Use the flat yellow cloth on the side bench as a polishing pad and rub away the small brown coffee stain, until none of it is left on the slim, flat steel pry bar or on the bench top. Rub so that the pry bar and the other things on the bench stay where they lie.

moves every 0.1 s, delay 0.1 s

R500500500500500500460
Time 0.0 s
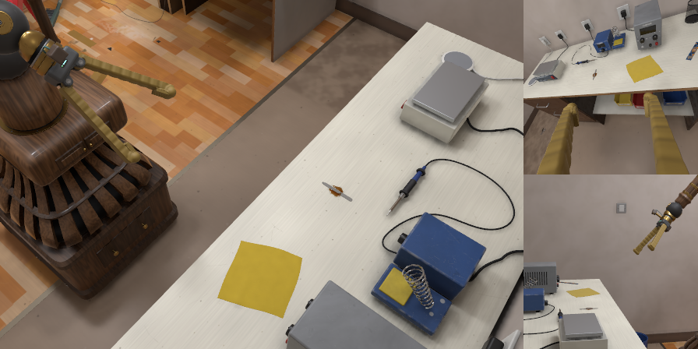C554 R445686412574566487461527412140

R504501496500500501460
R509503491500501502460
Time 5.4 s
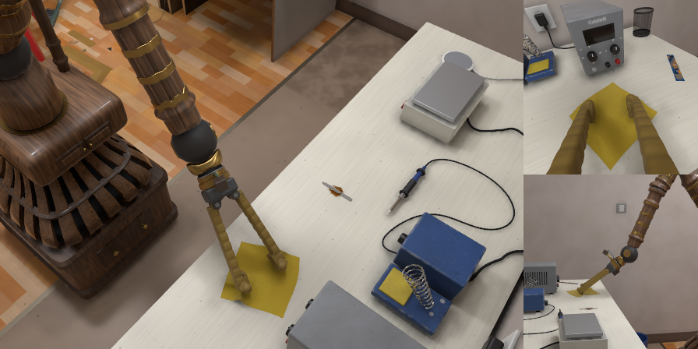C554 R502740351544561435417500444068

R500501500500500500490
R499501500500500500490
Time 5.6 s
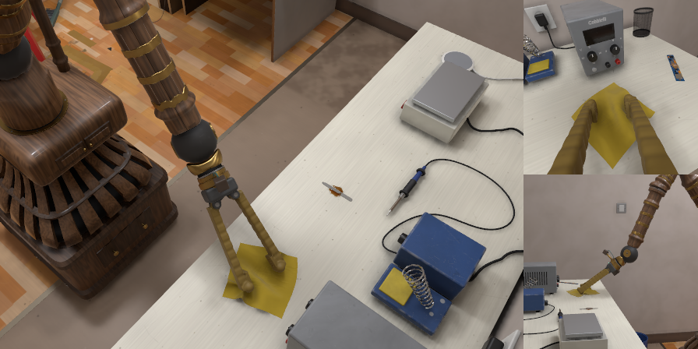C554 R502739351544561435417500444058

R499501500500500500490
R500501500500500500490
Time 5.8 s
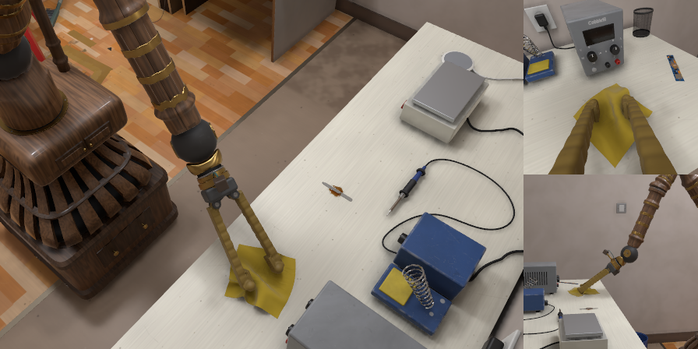C554 R501739351544561434417500444048

R500502500500500500490
R500502500500500500490
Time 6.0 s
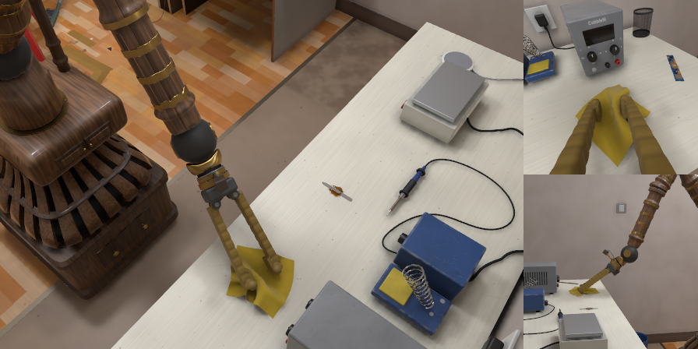C554 R502739351544561434417500444038

R500502500500500500490
R500502500500500500490
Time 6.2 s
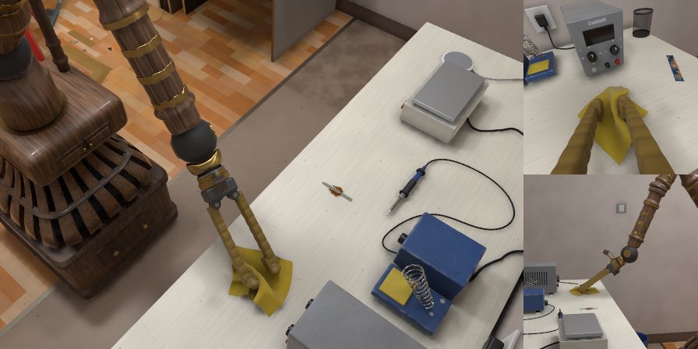C554 R502739351544561434417500444032

R500502500500500500490
R500502500500500500490
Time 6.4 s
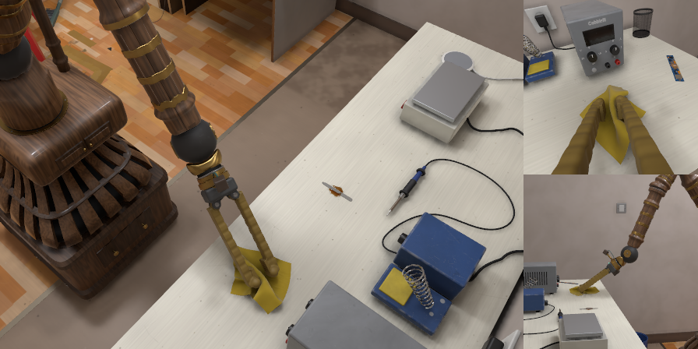C554 R502739351544561434417500444023

R500502501501500500491
R500502501501500500493
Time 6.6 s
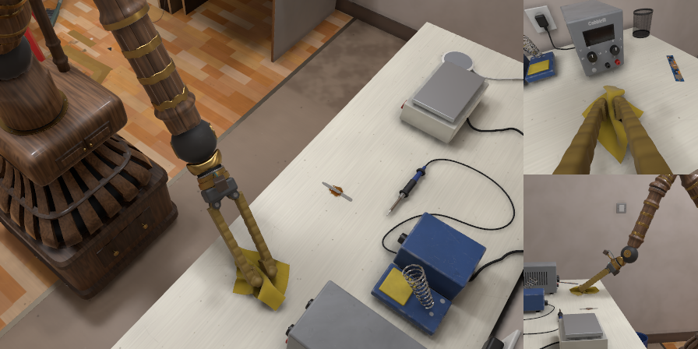C554 R502739351544561434417500444012

hold
R500501500500500500495
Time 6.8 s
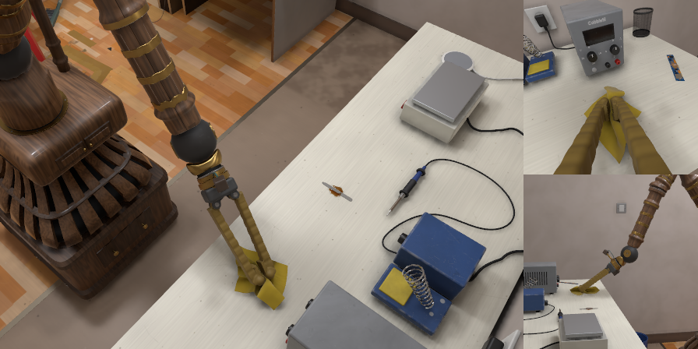C554 R502739351544561435417500444003

hold
hold
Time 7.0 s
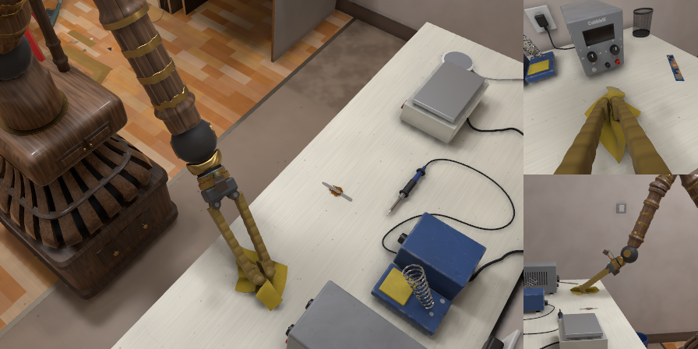C554 R502739351544561434417500444002

hold
hold
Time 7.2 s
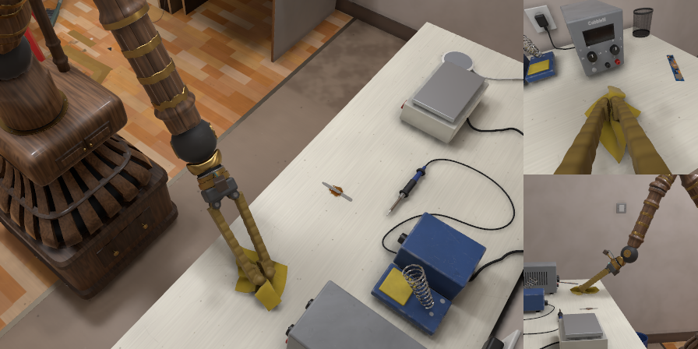C554 R502739351544561434417500444002

hold
hold
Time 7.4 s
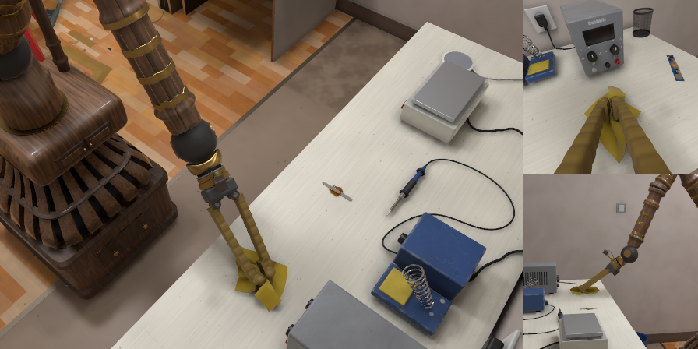C554 R502739351544561434417500444002

R500495500
R500487501
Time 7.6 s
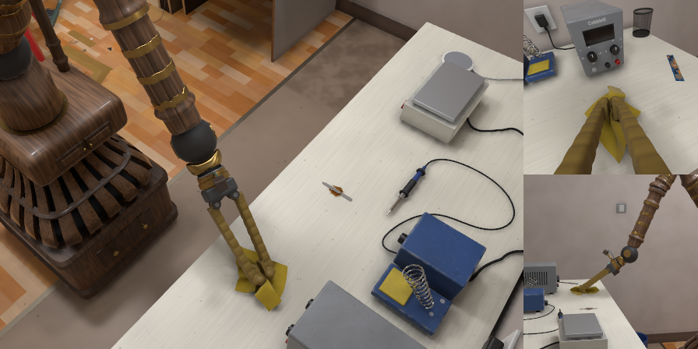C554 R502739351544561434417500444002

R502473502500499500500
R504463506
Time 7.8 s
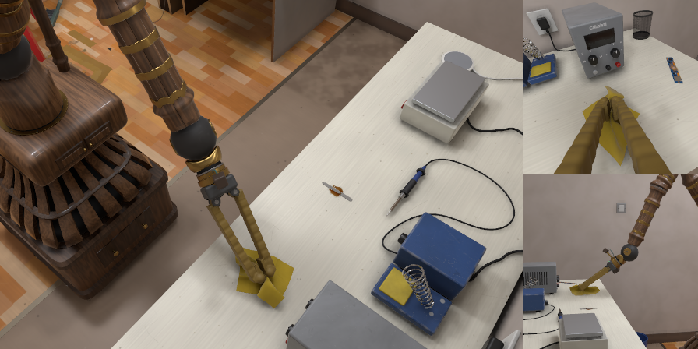C554 R502736352545561435417500444002

R511459515500498500500
R518463524500496500500
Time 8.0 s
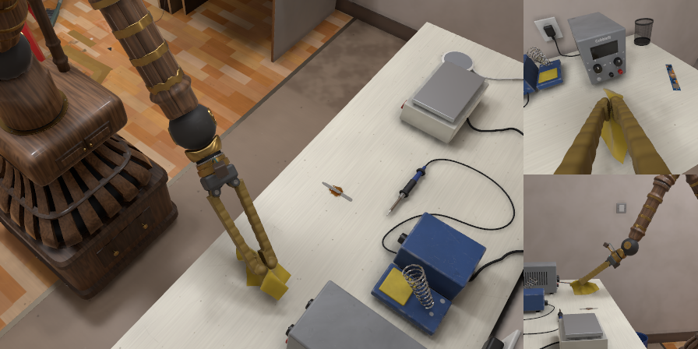C554 R502729353545561435418500443002

R524475533500494500500
R529487538500493500500
